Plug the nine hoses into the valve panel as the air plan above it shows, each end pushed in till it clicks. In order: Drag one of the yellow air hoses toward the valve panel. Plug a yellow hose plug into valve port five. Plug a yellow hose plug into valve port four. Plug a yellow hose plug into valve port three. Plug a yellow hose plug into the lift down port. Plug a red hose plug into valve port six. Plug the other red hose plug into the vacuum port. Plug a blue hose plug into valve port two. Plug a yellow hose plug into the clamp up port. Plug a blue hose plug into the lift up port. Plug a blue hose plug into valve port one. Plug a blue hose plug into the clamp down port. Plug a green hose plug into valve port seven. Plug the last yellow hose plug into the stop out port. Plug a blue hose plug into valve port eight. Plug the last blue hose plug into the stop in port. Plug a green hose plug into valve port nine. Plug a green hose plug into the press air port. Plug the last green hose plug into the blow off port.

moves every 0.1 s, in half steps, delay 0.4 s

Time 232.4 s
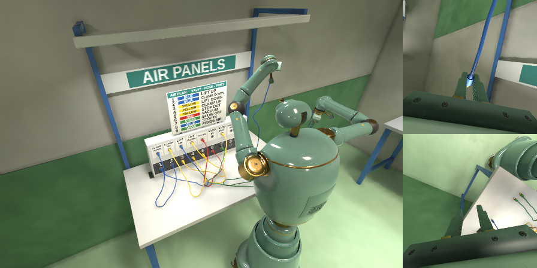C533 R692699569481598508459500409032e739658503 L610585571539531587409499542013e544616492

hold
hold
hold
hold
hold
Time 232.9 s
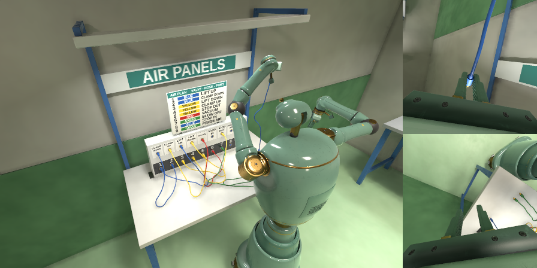C533 R692699569481598508459500409032e739658503 L610585571539531587409499542013e544616492

hold
hold
hold
hold
hold
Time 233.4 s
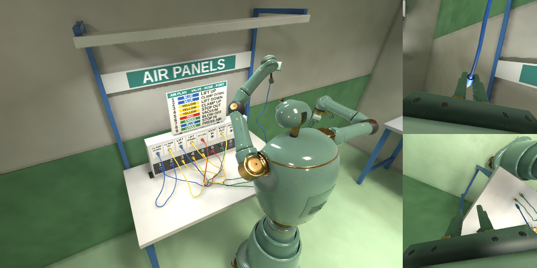C533 R692699569481598508459500409032e739658503 L610585571539531587409499542013e544616492

hold
hold
hold
hold
hold
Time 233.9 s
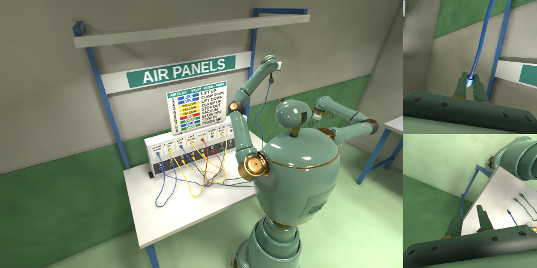C533 R692699569481598508459500409032e739658503 L610585571539531587409499542013e544616492

hold
hold
hold
hold
hold
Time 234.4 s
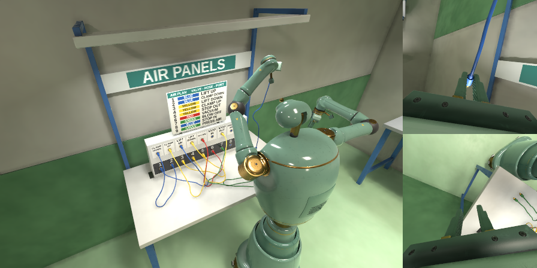C533 R692699569481598508459500409032e739658503 L610585571539531587409499542013e544616492

hold
hold
hold
hold
hold
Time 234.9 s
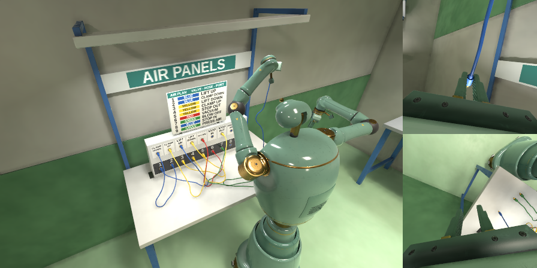C533 R692699569481598508459500409032e739658503 L610585571539531587409499542013e544616492

hold
hold
hold
hold
hold
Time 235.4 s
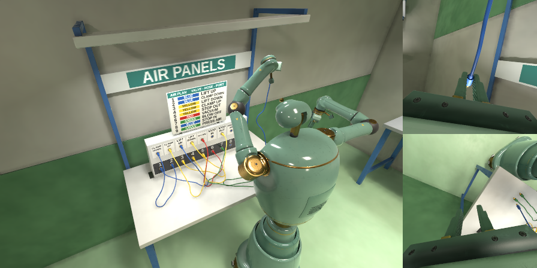C533 R692699569481598508459500409032e739658503 L610585571539531587409499542013e544616492

hold
hold
hold
hold
hold
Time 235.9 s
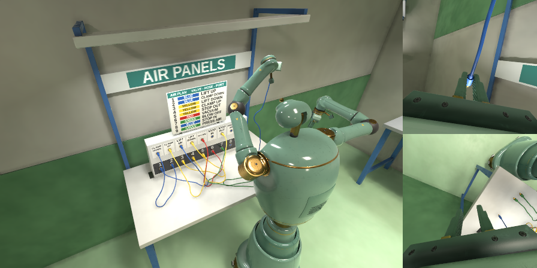C533 R692699569481598508459500409032e739658503 L610585571539531587409499542013e544616492

hold
hold
hold
hold
hold
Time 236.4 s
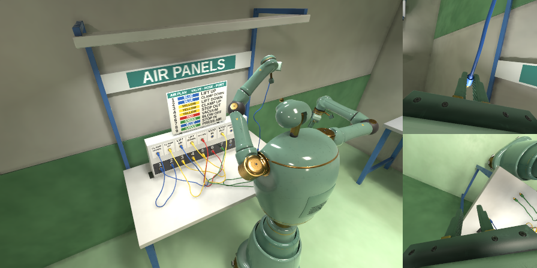C533 R692699569481598508459500409032e739658503 L610585571539531587409499542013e544616492

hold
hold
hold
hold
hold
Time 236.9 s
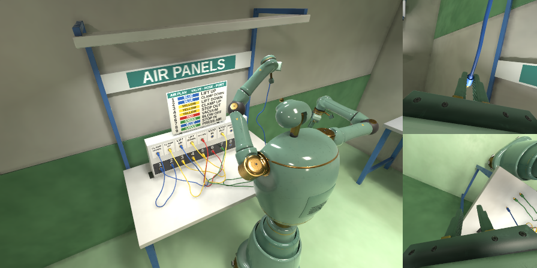C533 R692699569481598508459500409032e739658503 L610585571539531587409499542013e544616492

hold
hold
hold
hold
hold
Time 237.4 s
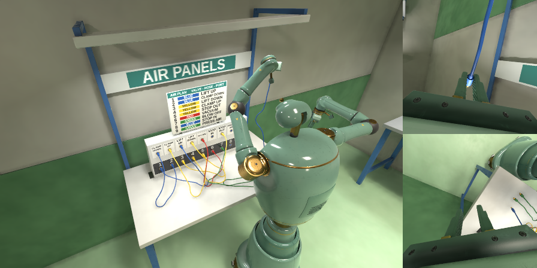C533 R692699569481598508459500409032e739658503 L610585571539531587409499542013e544616492

L500506500
L500512500
L500514500
L501514502
L503514501
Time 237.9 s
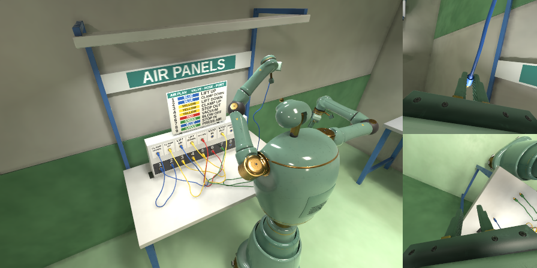C533 R692699569481598508459500409032e739658503 L611586571539531587409499542013e544616492

L500514500
L500514500
L501514502
L501514502
L500514500
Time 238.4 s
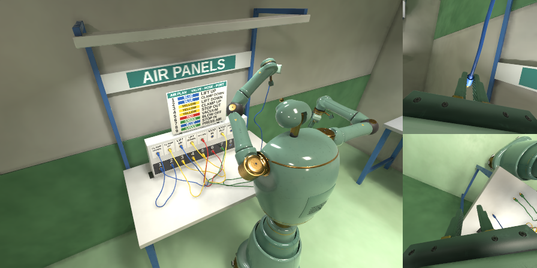C533 R693699569481598508459500409032e739658503 L611590572539531587409499542013e542618493

L500514500
L499514498
L497516497498500501500
L494520492496498502500
L486536475492494502500
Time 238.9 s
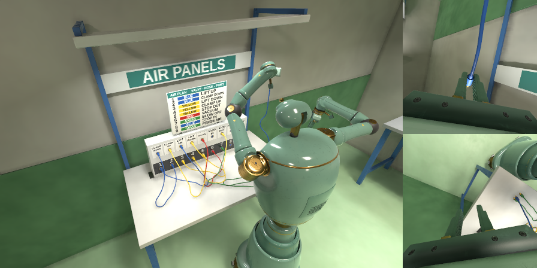C533 R693699569481598508459500409032e739658503 L611594572539531587409499542013e540621495

L474552459488492503500
L464566446484490508500
L458576438480488509500
L458580433477486508500
L458580433477486508500
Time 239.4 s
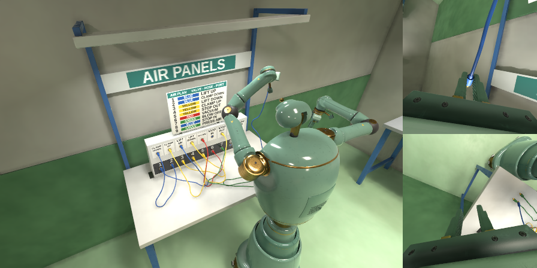C533 R693699569481598508459500409032e739658503 L609600570537533587408500540013e536623495

L459580435477486506500
L457584436477486506500
L456586439478486506500
L455586441478486506500
L457586445476486505500
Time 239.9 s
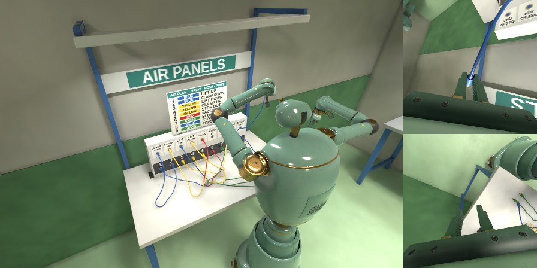C533 R692699569481598508459500409032e739658503 L599620554525549583404500529013e521623489

L459588449476486505500
L458592451478486504500e469516486
L457592454477488502500
L456592457477488502500
L457594458478486501500
